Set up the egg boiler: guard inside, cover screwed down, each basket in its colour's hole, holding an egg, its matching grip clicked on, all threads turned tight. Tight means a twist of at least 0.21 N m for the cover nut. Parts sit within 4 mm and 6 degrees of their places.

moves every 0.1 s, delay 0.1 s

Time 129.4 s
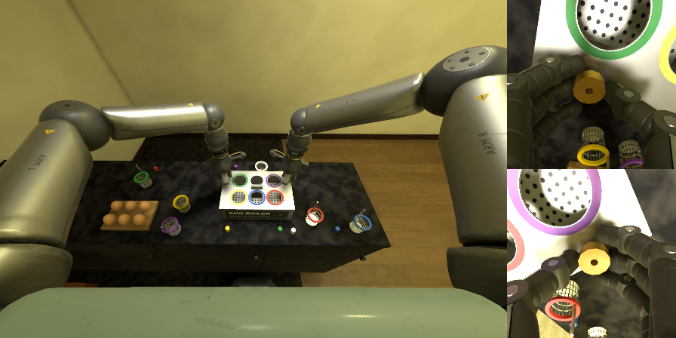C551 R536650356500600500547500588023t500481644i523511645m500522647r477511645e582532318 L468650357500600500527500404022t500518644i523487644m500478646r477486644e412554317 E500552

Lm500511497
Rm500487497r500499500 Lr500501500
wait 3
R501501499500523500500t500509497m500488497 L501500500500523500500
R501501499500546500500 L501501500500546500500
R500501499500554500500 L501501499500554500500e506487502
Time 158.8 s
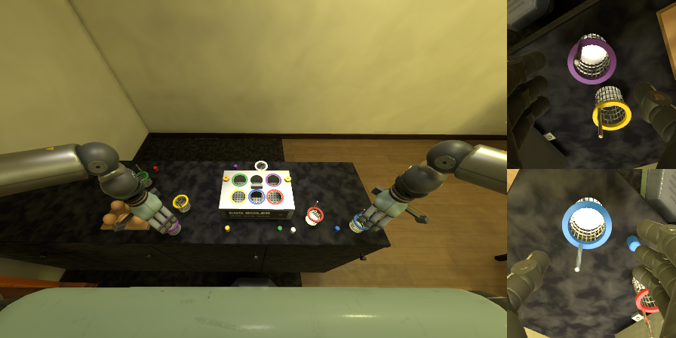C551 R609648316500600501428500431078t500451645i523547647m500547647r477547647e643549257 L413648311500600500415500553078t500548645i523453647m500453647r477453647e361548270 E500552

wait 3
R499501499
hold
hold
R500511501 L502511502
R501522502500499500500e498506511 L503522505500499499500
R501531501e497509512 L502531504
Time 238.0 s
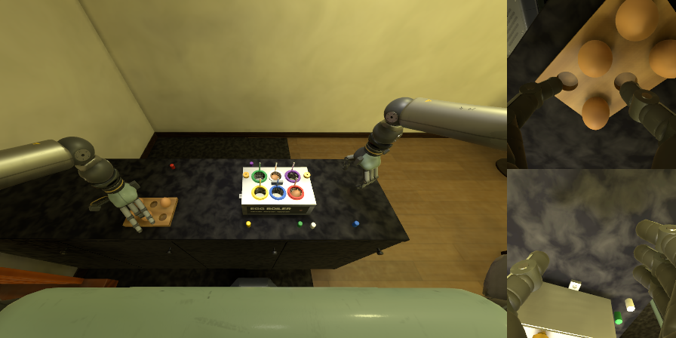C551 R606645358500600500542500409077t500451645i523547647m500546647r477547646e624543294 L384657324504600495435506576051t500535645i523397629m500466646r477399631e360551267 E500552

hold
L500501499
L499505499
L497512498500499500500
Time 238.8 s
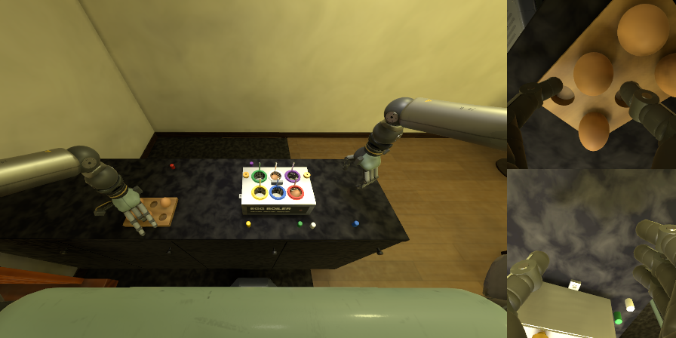C551 R606645358500600500542500409077t500451645i523547647m500546647r477547646e624543294 L383667324504600495434506575051t500535645i523397629m500467646r477399631e361554270 E500552

L501512499m500504500e502508503
L500505499t500495500m500504500
Lt500495500m500504500
Lt500495500m500504500
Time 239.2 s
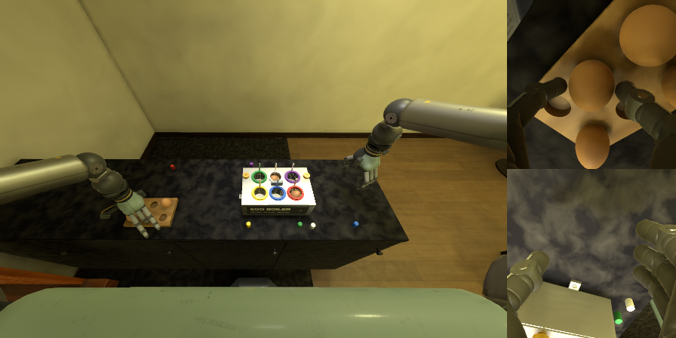C551 R606646358500600500542500409077t500451645i523546647m500546647r477547646e624543294 L383672324504600495434506575041t500530645i523397629m500471646r477400631e361557270 E500552

Lt500495500m500504500
Lt500499500m500501500
Lt500497499i500501501m500506499r500499499
Lt500494498i500504504m500511497r500502501
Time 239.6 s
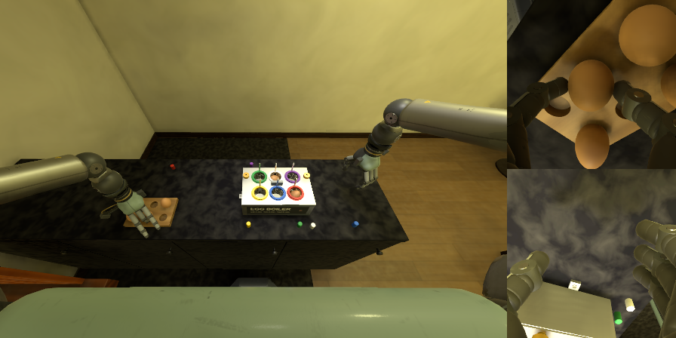C551 R606646358500600500542500409077t500451645i523547647m500546647r477547646e624543294 L383671324504600495434506575038t500528645i523398629m500472646r477400632e361557270 E500552

Lt500492498i500508506m500513497r500505504
Lt500492498i500507506r500506505
Lt500491498i500506505m500513497r500505503
Li500507505r500503502
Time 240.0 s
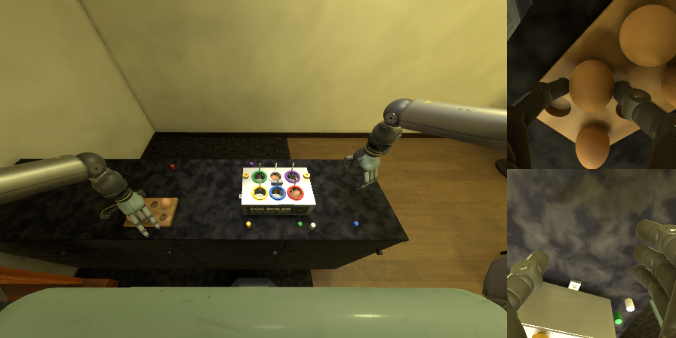C551 R606646358500600500542500409077t500451645i523547647m500546647r477547646e624543294 L383671324504600495434506575036t500528645i523405636m500474646r477408638e361557270 E500552

Li500506504r500502502
Lt500491498r500506503
Li500504503r500504502
L501500499i500505503r500501500
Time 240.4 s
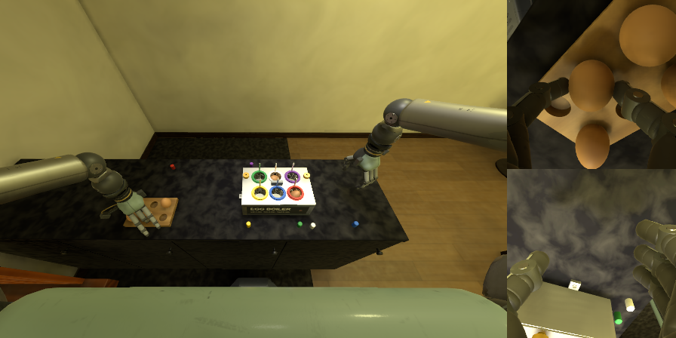C551 R606646358500600500542500409077t500451645i523546647m500546647r477547646e624543294 L383671324504600495434506575035t500527645i523411640m500474646r477416643e361557270 E500552

Li500504502
Li500501500
Li500501501
Li500503502
L501499499i500503501
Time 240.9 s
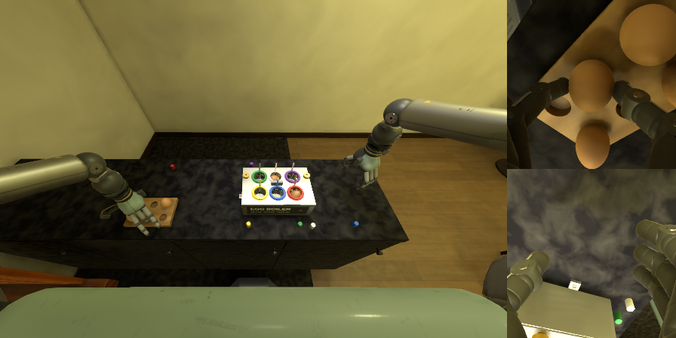C551 R606646358500600500542500409077t500451645i523547647m500546647r477547646e624543294 L383671324504600495434506575035t500527645i523414642m500474646r477417644e361557270 E500552

L504491499i500498499
L509482500i500499499
L523478502500499500500
L537479503500498500500i500500499
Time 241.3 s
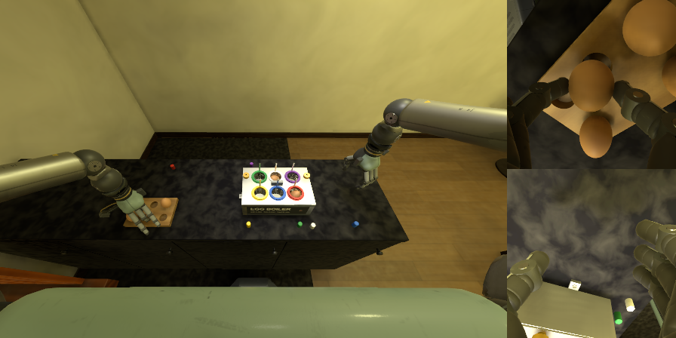C551 R606646358500600500542500409077t500451645i523547647m500546647r477547646e624543294 L386666324504600496434506575035t500527645i523416643m500474646r477417644e361555270 E500552

L547482504500498500500i500502501
Re498500502 L551485505500497500500i500504502e513494526
L552487505500497500500e516493529
L551488505499497500500e519496532
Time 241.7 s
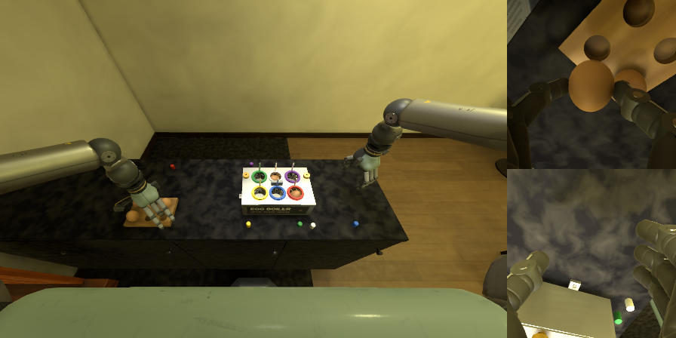C551 R606646358500600500542500409077t500451645i523547647m500546647r477547646e624543294 L407658327504600496431506572035t500527645i523419644m500474646r477417644e366553279 E500552

L551488505500497500500e521496532
L553487504500497500500e525496533
L550488504500497500500e526495532
L551488505500497499500e529494531
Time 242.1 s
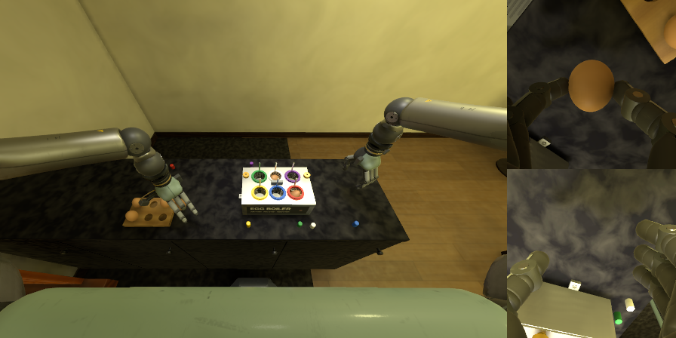C551 R606645358500600500542500409077t500451645i523546647m500546647r477547646e624542293 L430651330504600496428505569035t500527645i523420645m500474646r477417644e376550293 E500552

L551488505500496499500
L551487505500496500500e539488532
L551487505500497500500e543482531
L552488505500497500500e544487528
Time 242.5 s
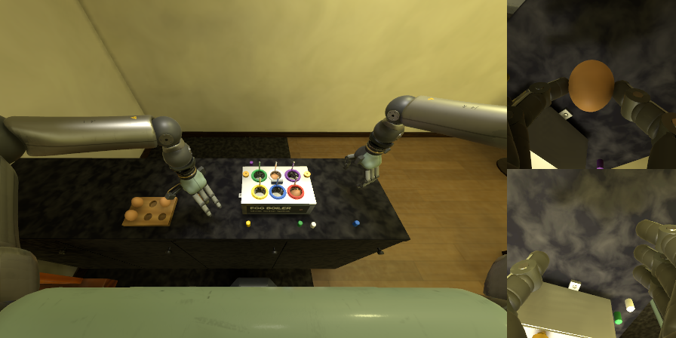C551 R606645358500600500542500409077t500451645i523547647m500546647r477547646e623543293 L453646333504600496424506565035t500527645i523420645m500474646r477417644e392546307 E500552

L550489504500497500500e541495523
L550487505500497499500e545488520
L549488505500497499500e547482517
L549488505500497500500e547488515
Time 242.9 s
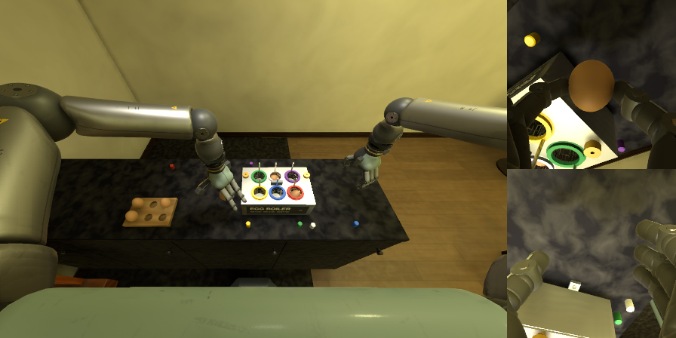C551 R606645358500600500542500409077t500451645i523547647m500546647r477547646e623543293 L476640336505600496421506561035t500527645i523420645m500474646r477417644e411541316 E500552

L550487505500496500500e547494512
L551487505501496499500e548495509
L549488505501497499500e547492505
L550488505500497500500e552486502
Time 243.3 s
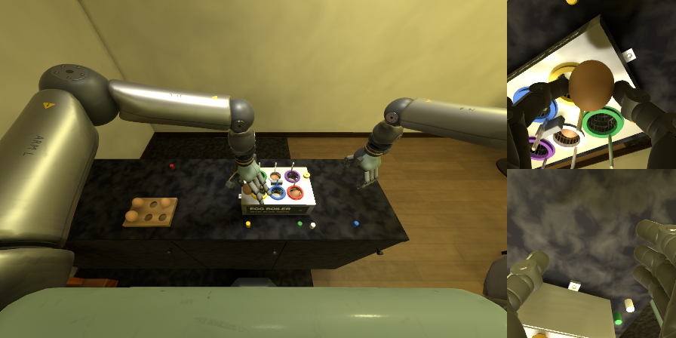C551 R606646358500600500542500409077t500451645i523547647m500546647r477547646e623543293 L499635338505600497418506557035t500527645i523420645m500474646r477417644e432538321 E500552

L548490504500497500500e552488499
L545493504501497499500e547495497
L534499503
L520504501
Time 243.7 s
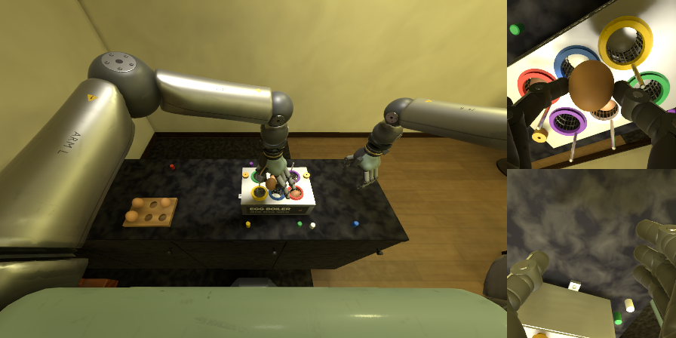C551 R605646358500600500542500409077t500451645i523547647m500546647r477547646e623542293 L520631341505600497416506553035t500527645i523420645m500474646r477417644e451535320 E500552

L508504500500500500500
hold
L498500499
hold
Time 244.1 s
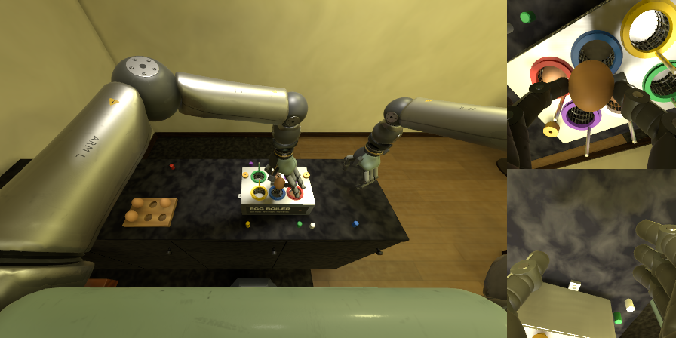C551 R605645358500600500542500409077t500451645i523547647m500546647r477547646e623542293 L523632342505600497415506553035t500527645i523420645m500474646r477417644e454536320 E500552

hold
hold
hold
L497501499
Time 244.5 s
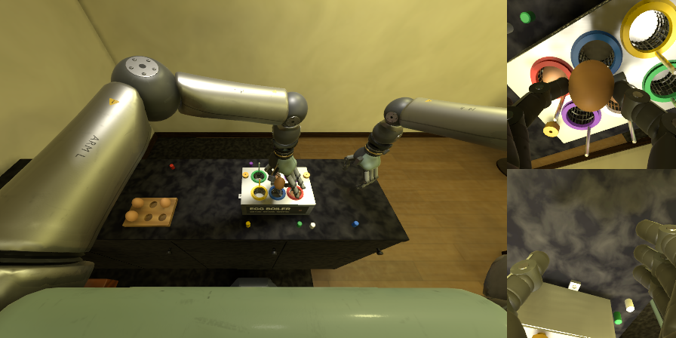C551 R605645358500600500542500409077t500451645i523547647m500546647r477547646e623542293 L524632342505600497416506553035t500527645i523420645m500474646r477417644e454536320 E500552

hold
hold
L499500498
hold
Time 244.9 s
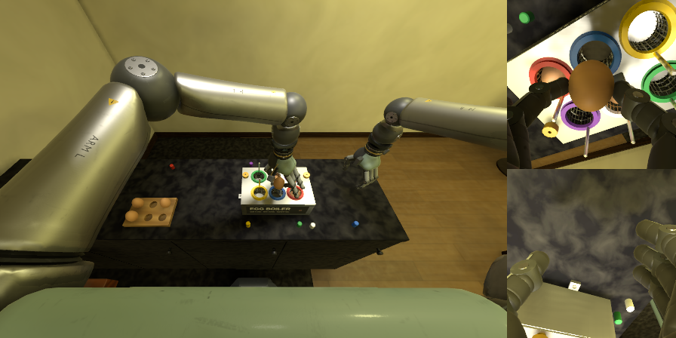C551 R605645358500600500542500409077t500451645i523546647m500546647r477547646e623542293 L523632342505600497416506553035t500527645i523420645m500474646r477417644e454536320 E500552

L499505500
L498515502
L498524502
L498531501
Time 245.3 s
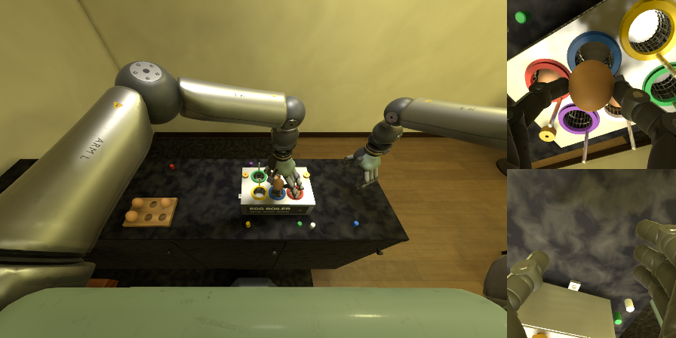C551 R605645358500600500542500409077t500451645i523546647m500546647r477547646e623542293 L523638343505600497416506553035t500527645i523420645m500474646r477417644e454540320 E500552

L499530500
L499522498
L499513498
L499505498
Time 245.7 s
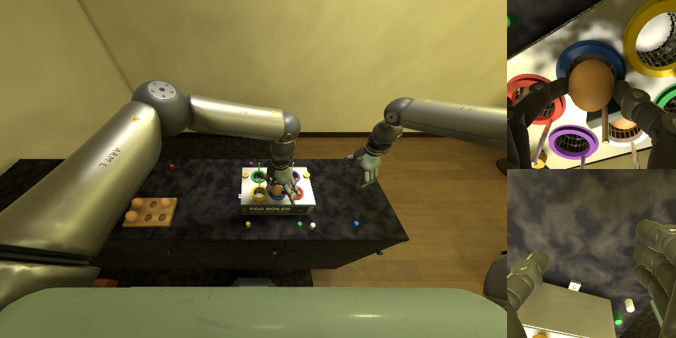C551 R605645358500600500542500409077t500451645i523547647m500546647r477547646e623542293 L523648343505600497415506553035t500527645i523420645m500474646r477417644e456546320 E500552

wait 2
L498501499t500496499m500507498r500497498
Lt500499500m500501500r500499500
Lt500501500m500499500
hold
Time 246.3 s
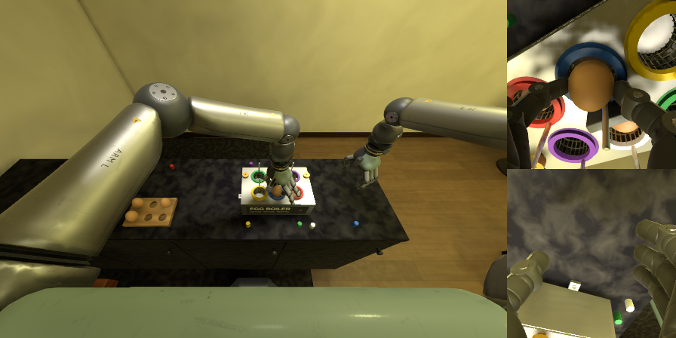C551 R605645358500600500542500409077t500451645i523546647m500546647r477547646e623542293 L523648343505600497416506553037t500527645i523420645m500473647r477417644e456547321 E500552

Lt500502500m500500499
Lt500503500i500499499m500499500
L499500499t500506500i500495497m500496500r500496497
Lt500507500
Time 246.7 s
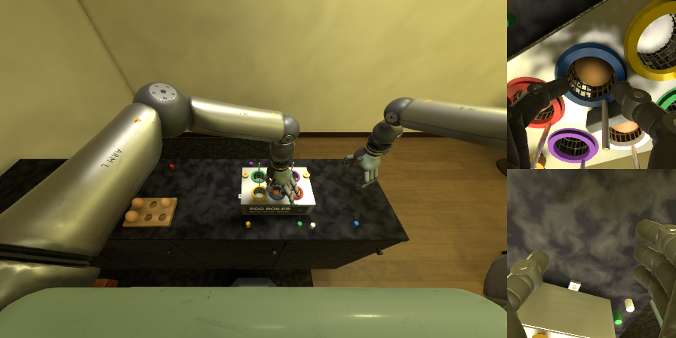C551 R605645358500600500542500409077t500451645i523547647m500546647r477547646e623542293 L523648343505600497416506553039t500529645i523420644m500472646r477416643e456547321 E500552

Lt500504500i500490494r500491494
Li500488493r500488492
Li500488492r500488491
Li500489492r500491493
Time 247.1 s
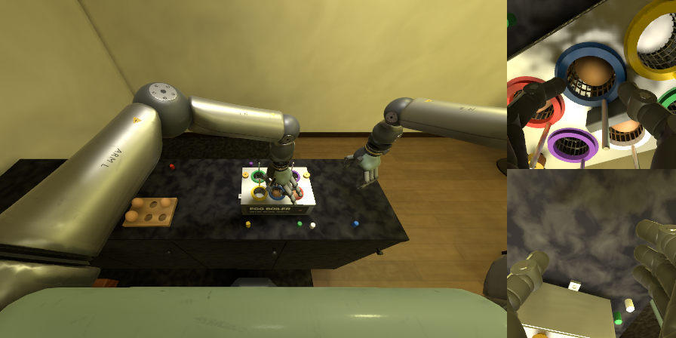C551 R605645358500600500542500409077t500451645i523547647m500546647r477547646e623542293 L523648343505600497415506553047t500533645i523408637m500469646r477406636e456547321 E500552

Li500492493
Li500494495
Lr500497497
L499495499t500502500m500497500r500498498
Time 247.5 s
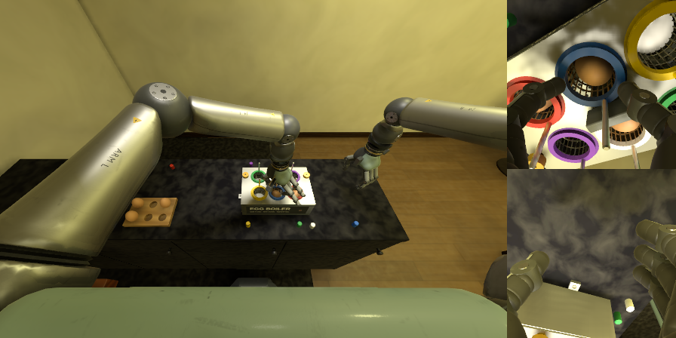C551 R605645358500600500542500409077t500451645i523546647m500546647r477547646e623542293 L523648343505600497416506553047t500533645i523398630m500469646r477399631e456547321 E500552

L499485499r500498498
L497473499r500496497e496481499
L494463498e493473498
L483462497r500498498
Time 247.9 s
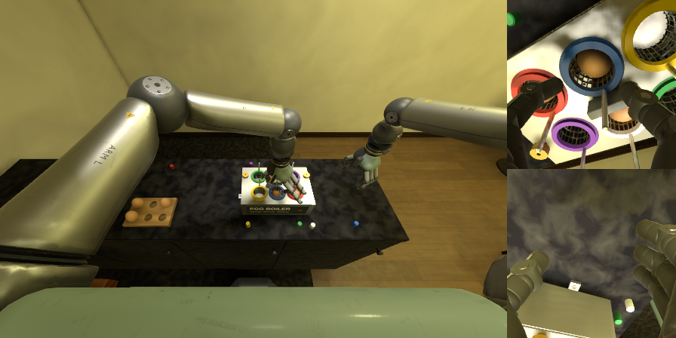C551 R605645358500600500542500409077t500451645i523546647m500546647r477547646e623542293 L522639343505600497416506553051t500535645i523397629m500466646r477399630e453539320 E500552

L467468495
L455481494
L448496494
L447506494e456499497
